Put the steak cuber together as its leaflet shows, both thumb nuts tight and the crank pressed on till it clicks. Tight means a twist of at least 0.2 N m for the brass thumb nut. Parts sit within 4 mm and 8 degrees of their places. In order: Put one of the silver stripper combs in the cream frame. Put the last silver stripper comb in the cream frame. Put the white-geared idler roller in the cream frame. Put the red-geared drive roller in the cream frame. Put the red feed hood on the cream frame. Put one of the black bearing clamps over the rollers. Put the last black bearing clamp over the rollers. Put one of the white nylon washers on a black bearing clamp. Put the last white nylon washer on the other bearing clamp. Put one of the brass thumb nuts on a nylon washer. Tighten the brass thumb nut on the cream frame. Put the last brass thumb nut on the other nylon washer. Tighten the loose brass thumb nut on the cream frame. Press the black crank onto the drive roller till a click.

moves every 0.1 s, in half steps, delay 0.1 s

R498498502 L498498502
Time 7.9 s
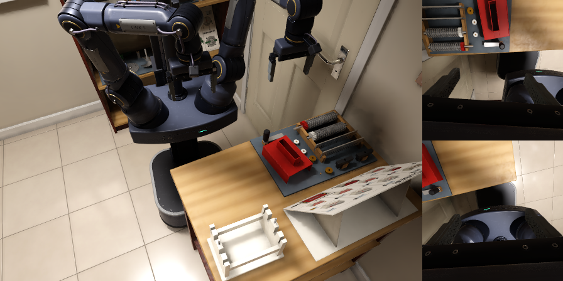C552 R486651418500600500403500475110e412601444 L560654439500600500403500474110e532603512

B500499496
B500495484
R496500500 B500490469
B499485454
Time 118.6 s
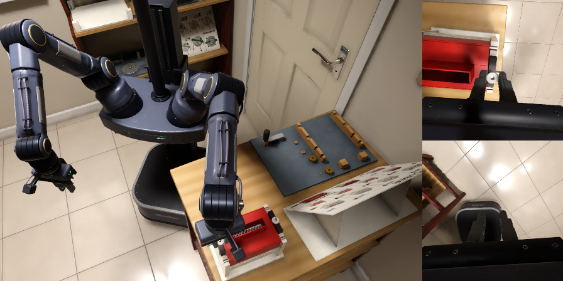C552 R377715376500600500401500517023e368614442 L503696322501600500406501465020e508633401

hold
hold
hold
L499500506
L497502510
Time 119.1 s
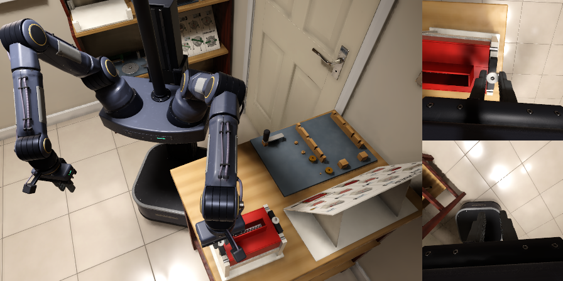C552 R377715376500600500401500517023e368614442 L503698322500600500406500465020e508633401

L495502513
L495500511
L497502508500500502500
L499506506
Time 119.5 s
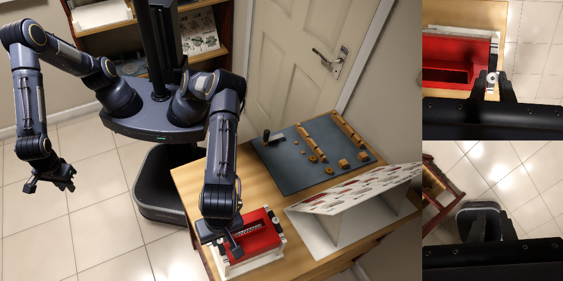C552 R377715376500600500401500517023e368614442 L503699324500600500406500465020e509631402

L500510504
L498510502
L498508502
L500508504
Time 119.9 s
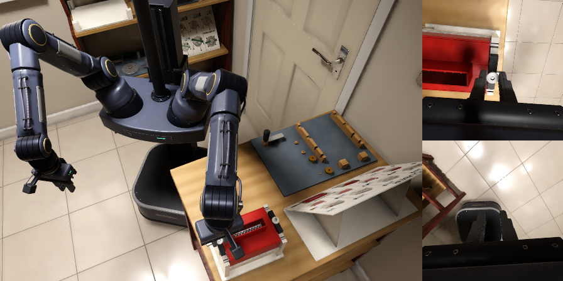C552 R377715376500600500401500517023e368614442 L503701324499600500406500465020e510632402

L500510504
L498510502
L498508502
L500506502
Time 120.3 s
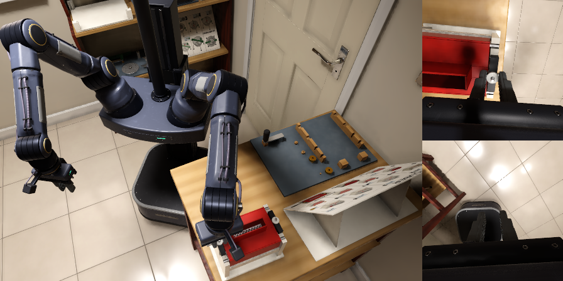C552 R377715376500600500401500517023e368614442 L503703325499600500406500465020e510632402

L500504502
hold
hold
L498500502500500500510
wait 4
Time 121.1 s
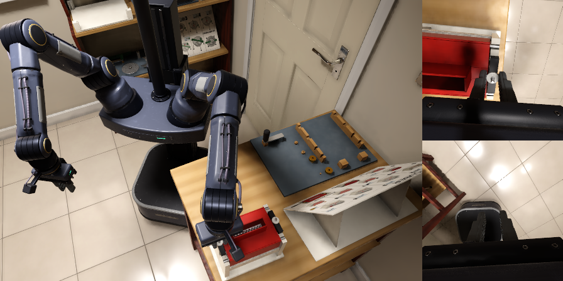C552 R377715376500600500401500517023e368614441 L503704325500600500406500465020e510632402

hold
hold
hold
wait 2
L500468502
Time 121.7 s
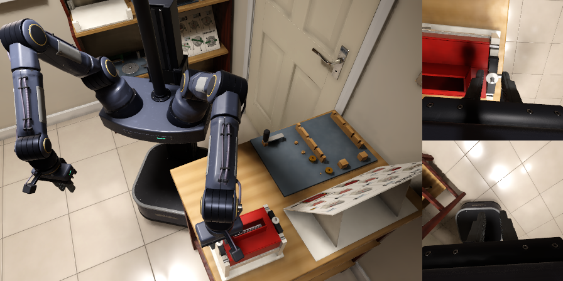C552 R377715376500600500401500517023e368614442 L503704325499600500406500465030e510632402

L502438504
L511416511500498500500
L525418524500492500512
L553444543500484498500
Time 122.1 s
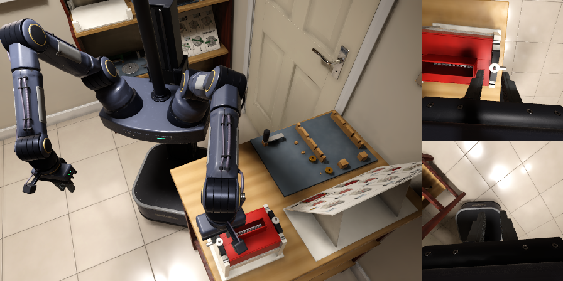C552 R377715376500600500401500517023e368614442 L504691326499600500407500464030e509630404

L574482559500480500500
L585510566500476500500e546472556
L585522566500476500500
L581528562500476500500
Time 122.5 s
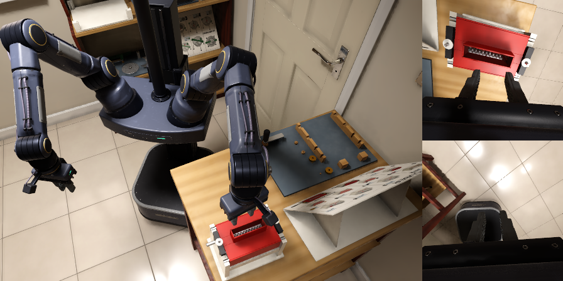C552 R377715376500600500401500517023e368614442 L520689338500600500413500450042e516622415

L585532564500476500500
L583532564500476500500
L583534566500474500500
L581532564500474500500
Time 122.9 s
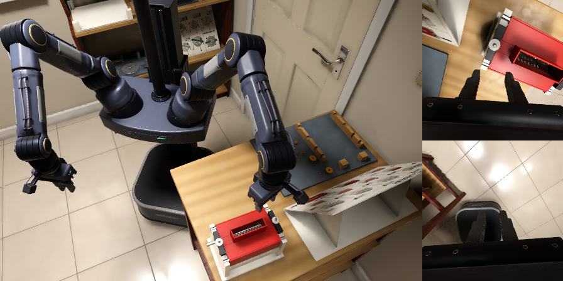C552 R377715376500600500401500517023e368614442 L538696351500600500424500435042e522618425

L583532564502476500500
L583532564502476500500
L583532564500476498500
L583532566500476498500
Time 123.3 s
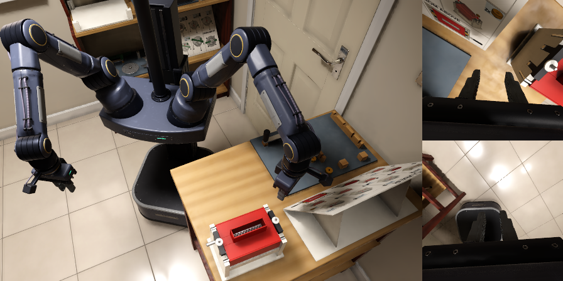C552 R377715376500600500401500517023e368614442 L556703364500600500437500422042e526617431

L583532566500476500500
L583534564500474500500
L581534562500474500500
L581532564500476500500
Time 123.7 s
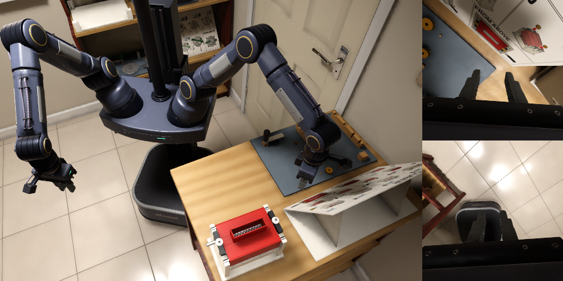C552 R377715376500600500401500517023e368614442 L574711377500600500452500412042e531618434

L583532566500476498500
L583532564500476498500
L581534560500478500500
L579538560500478500500e543536508
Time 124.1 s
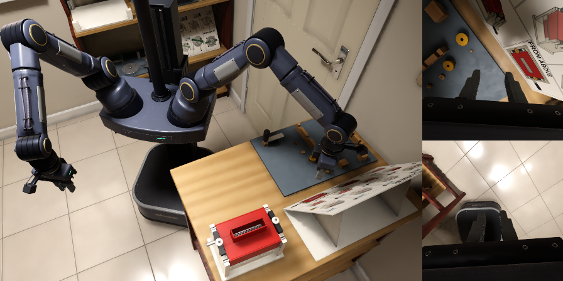C552 R377715376500600500401500517023e368614442 L592718390500600500469500405042e537623435

L568540553500480498500
L551540543500484498500
L531536527
L515522513500496498500
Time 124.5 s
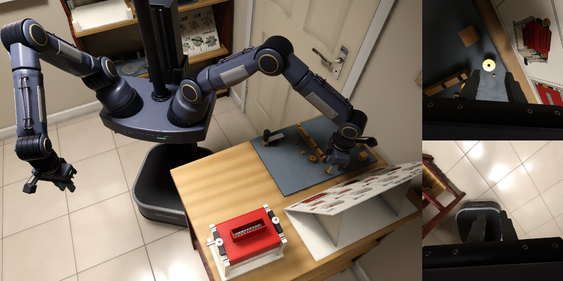C552 R377715376500600500401500517023e368614441 L605727400500600501481500402042e545630436

hold
hold
hold
hold
hold
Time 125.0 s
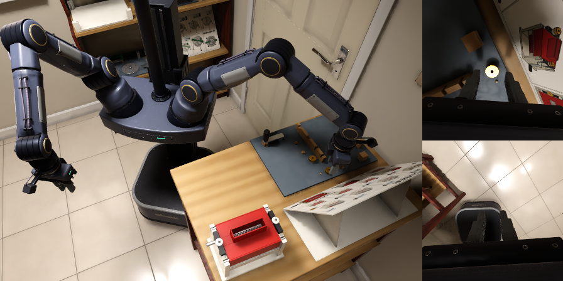C552 R377715376500600500401500517023e368614441 L606729401500600500482501402042e547632435

L498514504
L498530504
L498536504
L498528502
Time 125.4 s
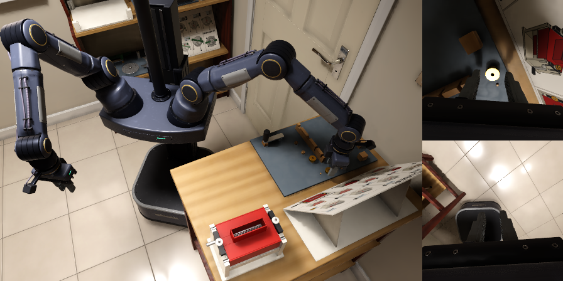C552 R377715376500600500401500517023e368614441 L606733401500600500482501402042e548634435

L498516502
hold
hold
hold
L500498502498500500460
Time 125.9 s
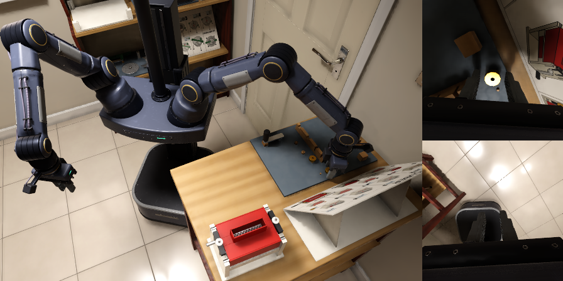C552 R377715376500600500401500517023e368614441 L606737401500600500482501402042e549635434

L500498502498500500460
L498498502500500500460
hold
L498496502500500500462
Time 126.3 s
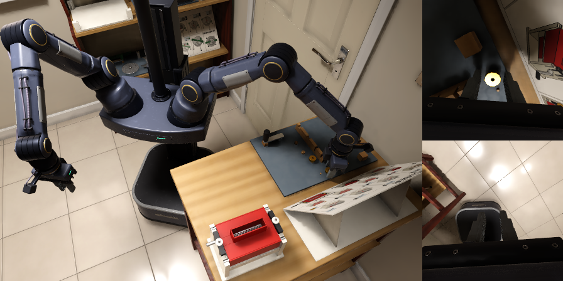C552 R377715376500600500401500517023e368614441 L606737401500600500482500402030e549635434

hold
hold
L498498502
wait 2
L491472495
L482446486
